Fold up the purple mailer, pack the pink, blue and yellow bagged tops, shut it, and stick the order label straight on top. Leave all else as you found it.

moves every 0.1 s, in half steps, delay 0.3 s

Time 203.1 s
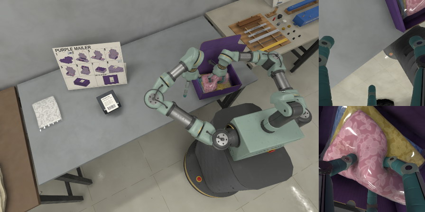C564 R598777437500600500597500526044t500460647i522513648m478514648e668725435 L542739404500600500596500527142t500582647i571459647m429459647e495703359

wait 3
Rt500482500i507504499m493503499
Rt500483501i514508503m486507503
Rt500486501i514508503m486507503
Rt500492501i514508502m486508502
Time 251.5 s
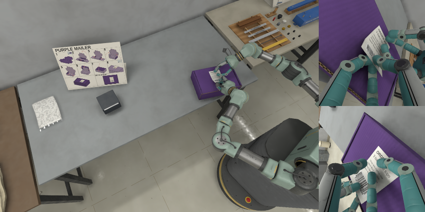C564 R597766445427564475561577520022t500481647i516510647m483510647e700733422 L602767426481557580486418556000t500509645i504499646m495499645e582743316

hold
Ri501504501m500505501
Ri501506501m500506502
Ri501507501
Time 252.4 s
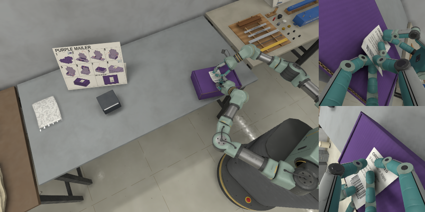C564 R597768445427564476560577520018t500481647i516506645m485505645e699734421 L602767426481557580487418556000t500511646i504500645m495500645e582744316

Ri502510502 Lt500509497
Rm497511502 Lt500509497
Ri502510502m497512502 Lt500508502
L499498496t500505504
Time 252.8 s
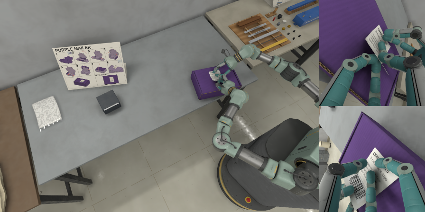C564 R597767445427564475560577520019t500481647i516507646m485506646e699734421 L602767426481557580486418556013t500525644i504508643m495507643e582743316

Ri503510502m497511502 Lt500502504
Ri503510502
hold
Ri503511503m497511502
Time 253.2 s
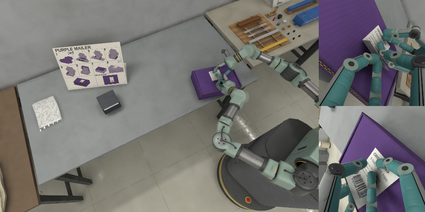C564 R596767445427564476560577520020t500481647i515508646m485509646e699734421 L602766425481557580486418556021t500534645i504510642m495509642e582743316

hold
Rm496511502
Ri504511503
hold
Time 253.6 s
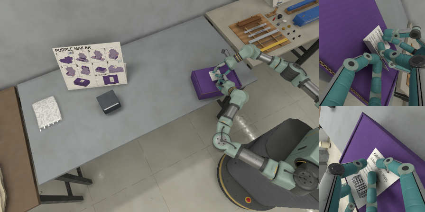C564 R596767445427563476560577520020t500481647i516509646m485509646e699734421 L602767425481557580486418556021t500534646i504510642m495509642e582743316

Rm496510503 L502500493
Ri504511503 L505500486e494490495
L506502478e488482487
L508500471e483476480
Rm495510503 L509500463e481468479
Ri504511503 L512500456e477458473
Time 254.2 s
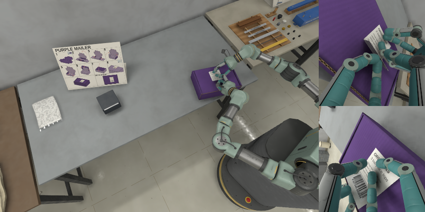C564 R596767445427563476560577520021t500481647i516509646m485510646e699734421 L602767424481557580486418556021t500534646i504510642m495509642e581742315

L514498449e475440471
Ri505512503 L514494442e476428468
L514484439e479424469
L514474436e483426468
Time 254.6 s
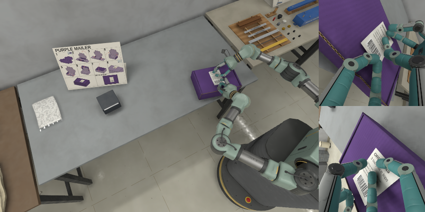C564 R596767445427563476560577520021t500481647i516509646m485510646e699734421 L604767417481557580487418555021t500534646i504510642m495509642e577734310

L514470436e487430467
Rm494510503e492504496 L516466438e490438467
Rm494509503 L515462441e490450467
R504514495 L515454444e489458466
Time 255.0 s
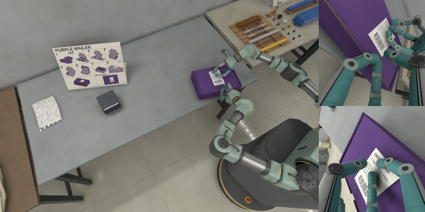C564 R596767445427563476560577520021t500481647i516509646m485510646e699734421 L606764406481557580487418555021t500534646i504510642m495509642e574720304

R506514485 L513454445e492464466
R509514476i506511503 L513454445e493464465
R512514463m493508503 L515452444
R514514452i501511502 L512458453
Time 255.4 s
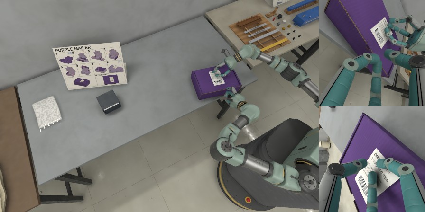C564 R596767445427563476560577520021t500481647i516510647m485510647e700734422 L609757396481557580486418555021t500534646i504510642m495509642e572712298

R515516446i498511502m493507503 L508474471
R513516445i497511501
R513516445i495511501m494506503
R512516453i494511500
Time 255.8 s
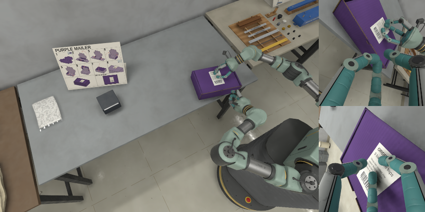C564 R598767439426564477560577521026t500481647i522510648m484511647e706735424 L611750386481557580486418555021t500534646i504510642m495509642e571706292

R509514466i493511500m495505503
Ri493511499m495505502
Ri494511500
Ri495510500
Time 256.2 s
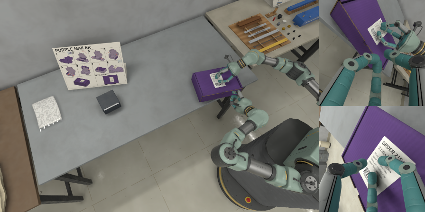C564 R600767432426563477560577521025t500481647i520510648m483511647e711737426 L611749386481557580486418556021t500534646i504510642m495509642e571706292

Ri496510500m495505502
hold
Ri497510500
R502506493t500493500i504513500m489509501 L502492496t500494500i501491498m498489499
R502488493t500488500i511517500m482512500 L503480490t500502500i525478504m475476504
R513464498t500489500i513518500m481513500 L503468488m474478504
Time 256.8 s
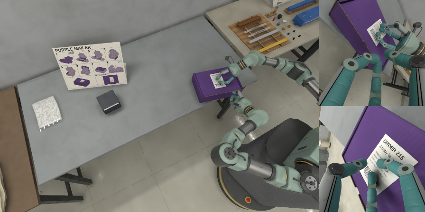C564 R600767431427564476560577521022t500481647i515510647m483510647e711737426 L611749386481557580486418556021t500534646i504510642m495509642e571706292

R535438506i514515501m485511500 L505460486i524480504m477482504
R555418516m498501499 L506458485m489491501
R567406519i502493501m506495500 L506460485m496495500
R569406518i499489500m508493500 L505466486i502498500m499498500
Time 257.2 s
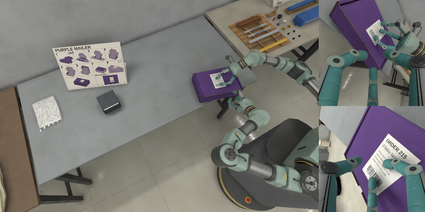C564 R602762431427564476561577520056t500470647i526526646m466522647e712733426 L611745384481557580486418556047t500535646i526489646m472487646e571703290

R569406518i497490500m506495500
R556422515 Li499500500m501500500
R534452509
hold
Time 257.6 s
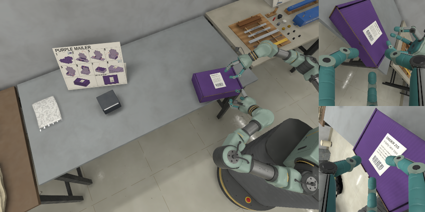C564 R614746434427564476561577520049t500469647i529518647m472517647e722725429 L612739382481557580487418556056t500536646i532482646m468482646e572699288

Ri500499500
hold
hold
hold
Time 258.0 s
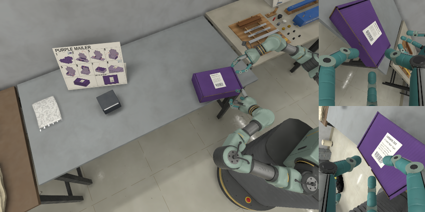C564 R618740436427564476561577520047t500469647i527516647m473516647e726722430 L612739382481557580486418556056t500536646i531482646m469482646e572699288

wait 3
R481528492
R462558489
R446582485
R445582487
R450578487
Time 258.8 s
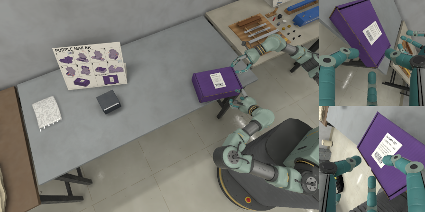C564 R616743435427564476561577520047t500469647i527516647m473516647e723724429 L612739382481557580486418556056t500536646i531482646m469482646e572699288

R459572489
R474554492
R486538495
R497526500
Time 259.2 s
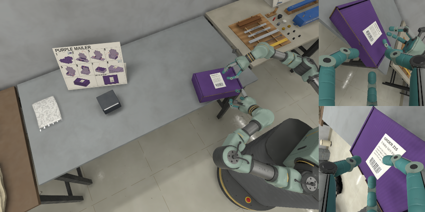C564 R606758434428564475561577520047t500469647i527516647m473516647e715732427 L612740382481557580486418556056t500536646i531482646m469482646e572699288

R501522502
R503514510
R505508519
R506504528i501504501
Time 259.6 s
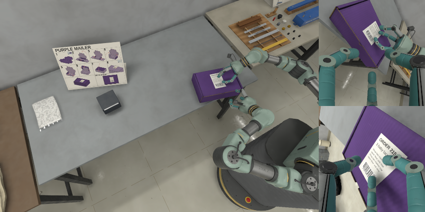C564 R604766433427564476561577520047t500469647i527515647m473516647e714736426 L612739382481557580486418556056t500536646i531482646m469482646e572699288

R507500530m501503500 L500498500
R510484523i504506502m501504500
R511462512i504507502
R527432502i504507502
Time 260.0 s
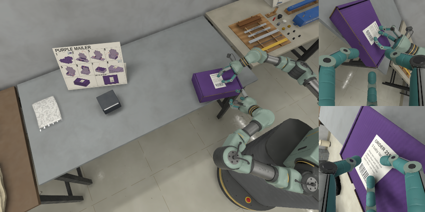C564 R604767436427564475561577520043t500469647i524511645m472513647e713736426 L612739382481557580486418556056t500536646i531482646m469482646e572700288

R543408497i501501500m499500500
R559396495i500498499m500499500
R565394496i499497499m500499500
R565394496
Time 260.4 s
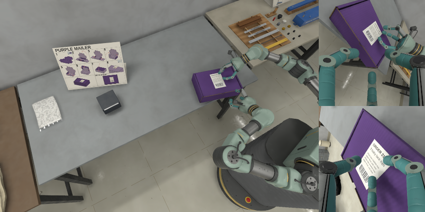C564 R607760439427564476561577520048t500469647i528518648m473517647e716730428 L612739383481557580486418556056t500536646i531482646m469482646e572699288

R559402495
R540432497
R519466495
hold
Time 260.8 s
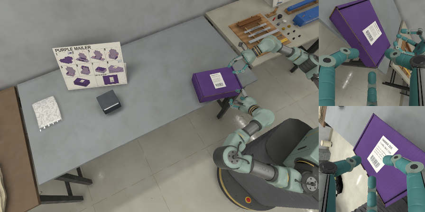C564 R618741439427564476561577520047t500469647i527516647m473516646e726721430 L612739382481557580486418556056t500536646i531482646m469482646e572699288

hold
hold
hold
hold
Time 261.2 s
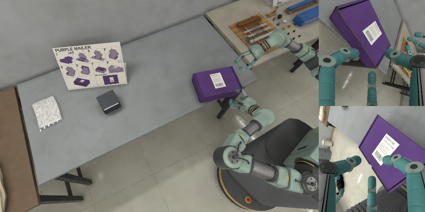C564 R622735439427564476561577520047t500469647i527516647m473516646e728719430 L612739382481557580486418556056t500536646i531482646m469482646e572699288

hold
R502498499
hold
hold
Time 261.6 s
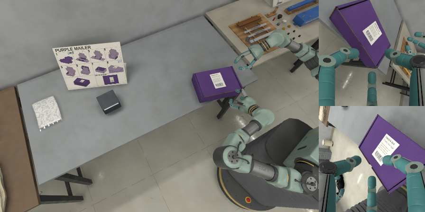C564 R622735439427564476561577520047t500469647i527516647m473516646e727719430 L612739382481557580486418556056t500536646i531482646m469482646e572699288

hold
hold
hold
hold
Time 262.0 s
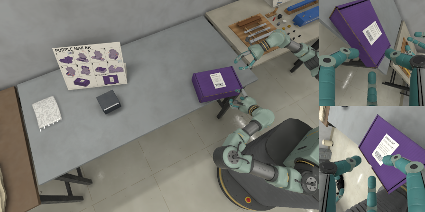C564 R622735439427564476561577520047t500469647i527516647m473516646e728719430 L612739382481557580486418556056t500536646i531482646m469482646e572699288

done
